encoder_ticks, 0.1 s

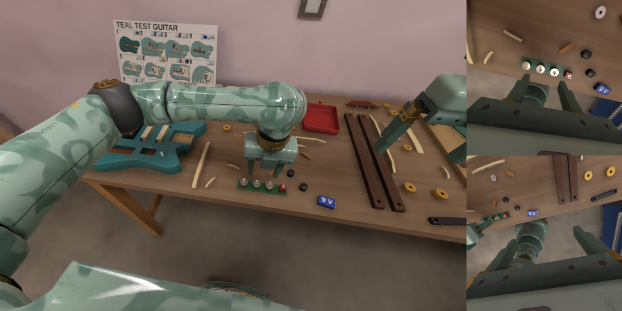R joints 115 61 -88 120 -117 125 -163, 393 -265 1120, 0 0 -100, 0 -100 0, 110. L joints 87 9 -87 97 117 -114 126, 417 -20 953, 0 1 -100, 3 -100 -1, 56. Torso joints 332. Base. Head 10 52. Camera 143 13 1361, 61 11 -79, 17 -98 0
3360,2738,1046,3419,715,3475,198,110,3032,2155,1058,3151,3377,756,3482,56,332,0,0,2048,2162,2639

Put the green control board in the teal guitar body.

3360,2738,1046,3418,715,3475,198,110,3025,2154,1057,3146,3368,760,3477,56,332,0,0,2048,2160,2640
